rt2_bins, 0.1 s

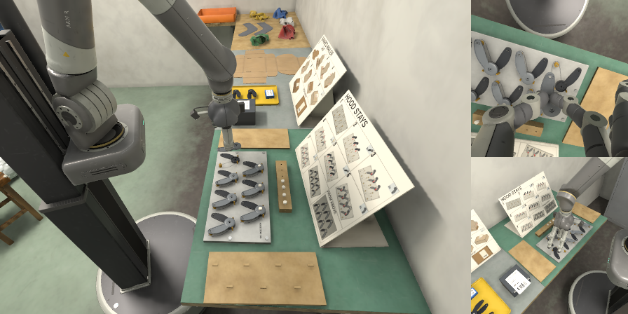R 429 -28 940, 0 2 -100, 11 99 2, 0, tips 0 -14 176, 30 111 168, 0 10 178, -30 110 168. Base. Camera 307 -674 1485, 16 71 -68, 96 -27 -6

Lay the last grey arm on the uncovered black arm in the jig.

0 128 133 116 128 129 141 255 128 128 128 128 128 128 128 128 128 128 128 128 128 128 128
